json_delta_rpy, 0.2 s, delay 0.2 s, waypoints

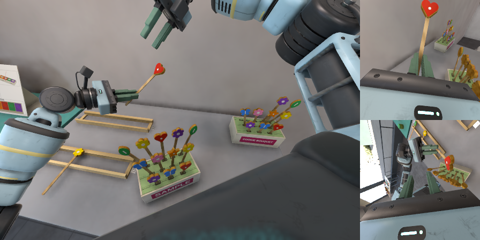R 514 -106 489, -11 70 -70, 28 -65 -70, 34. L 546 -22 311, 21 -95 -24, -95 -15 -27, 9. Base. Head -21 43. Camera 97 -30 575, 68 -26 -69, -36 -93 0

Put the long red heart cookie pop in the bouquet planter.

{"right": {"position": {"x": 8.6, "y": -13.2, "z": -20.4}}, "left": {"position": {"x": -9.1, "y": 15.6, "z": 17.1}}, "base": {"forward": -0.1, "left": -0.6, "turn_left": 0.0}}
